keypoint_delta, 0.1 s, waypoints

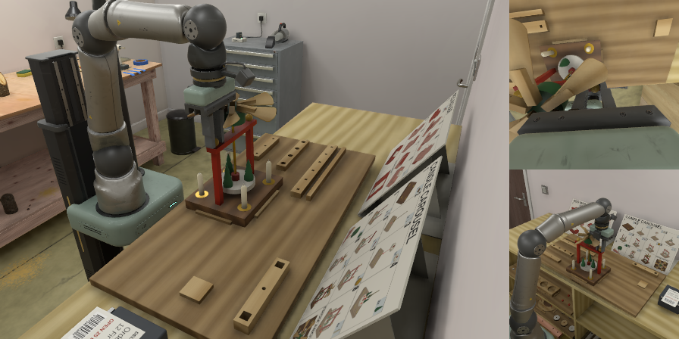R -87 324 726, 1 100 3, -49 3 -87, 23. Base. Camera 1381, -1 48 88, 100 1 0

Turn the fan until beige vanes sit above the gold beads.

R499479499500499499501499499
